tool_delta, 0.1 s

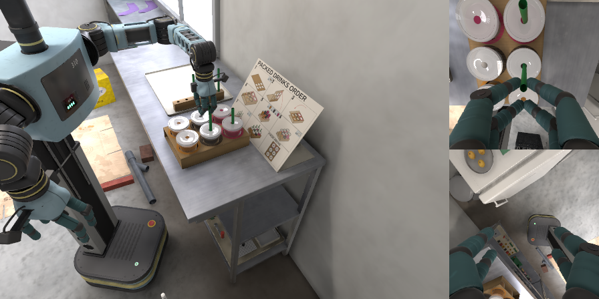R -328 510 283, 0 100 1, -100 0 5, 84, tips 18 -50 132, 19 50 131, -19 50 131, -19 -50 131. L -64 598 818, 0 100 0, 46 0 -89, 5, tips 18 10 131, 19 -11 132, -19 -6 130, -19 6 130. Base. Camera 1698, 1 70 71, 100 -1 0

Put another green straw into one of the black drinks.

R500500500500500500500i500500500m500500500r500500500 L500500535500500500495t500495499i500508497m500503499r500496499 B500500500
